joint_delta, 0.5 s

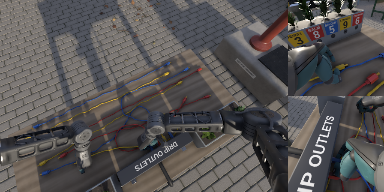R joints 44 35 -89 109 66 -68 -18, 250 -58 27, -25 -37 -89, -13 93 -35, 1, tips 15 36 105, 19 58 107, 6 45 63, -10 43 56. L joints 72 48 -124 106 90 -79 -102, 254 305 19, 0 41 -91, 98 17 7, 14, tips 17 -27 106, 17 -68 108, 6 -44 75, -10 -40 66. Torso joints 452. Base. Camera 217 -11 792, 39 -8 -92, -19 -98 0

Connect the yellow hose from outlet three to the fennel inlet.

R502497501496500501497499t506524484i506476482m500500499r500500500 L477494499471486526492501t499500499i500500500m500500500r500500500 B500500500
